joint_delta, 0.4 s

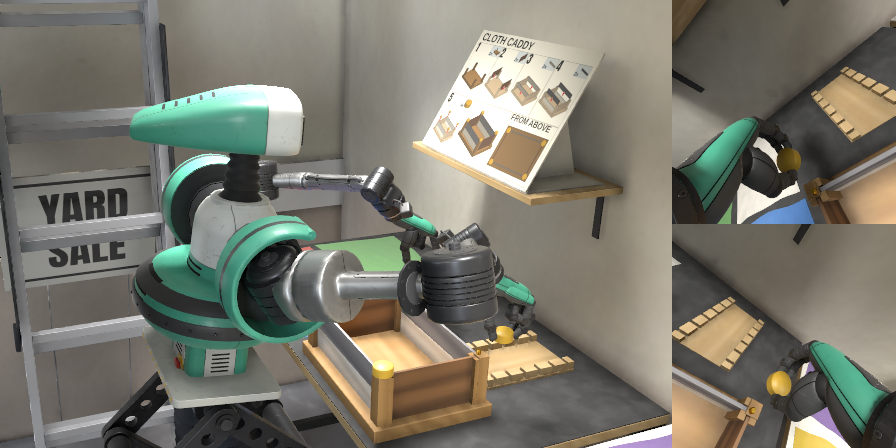R joints 127 58 -121 124 -117 63 -106, 495 -178 975, 0 0 -100, 100 -1 0, 29, tips 15 25 124, 24 69 125, 6 68 125, -10 42 56, -22 42 51. L joints 81 57 -71 122 53 -82 62, 503 162 976, 0 1 -100, -100 1 0, 29, tips 15 -25 124, 24 -68 125, 7 -69 125, -10 -42 56, -22 -42 51. Torso joints 244. Base. Camera -332 -1276 1660, 38 86 -34, 92 -40 2

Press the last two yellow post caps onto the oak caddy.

R506520493581472533557485t505538484i498479493m500483493r500500500l500500500 L480540504592493480550485t504462484i497521493m499520492r500500500l501501501 B500500500
